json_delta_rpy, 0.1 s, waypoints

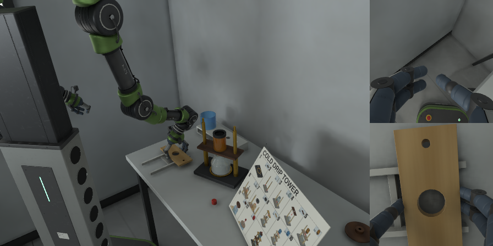R 400 -312 745, 15 15 -98, 71 -71 0, 74, tips 0 -45 145, 12 46 147, -12 46 147. L 421 169 971, 57 0 -82, 0 -100 0, 12, tips 0 15 145, 12 -14 146, -12 -14 147. Base. Camera -920 -767 1690, 84 25 -48, 23 -97 -10

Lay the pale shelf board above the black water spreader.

{"right": {"position": {"x": 1.3, "y": 0.4, "z": 28.4}, "grip": 0.47, "thumb": {"thumb_x": 0.0, "thumb_y": 23.0, "thumb_z": -3.0}, "index": {"index_x": 0.0, "index_y": -21.0, "index_z": -2.0}, "middle": {"middle_x": 0.0, "middle_y": -20.0, "middle_z": -2.0}}, "left": {"position": {"x": -0.6, "y": -0.5, "z": 0.4}, "rotation": {"roll": -0.2, "pitch": 0.3, "yaw": -0.1}, "thumb": {"thumb_x": 0.0, "thumb_y": 0.2, "thumb_z": 0.1}, "index": {"index_x": 0.0, "index_y": -0.3, "index_z": 0.1}, "middle": {"middle_x": 0.0, "middle_y": -0.3, "middle_z": 0.1}}, "base": {"forward": 0.0, "left": 0.4, "turn_left": 0.0}}
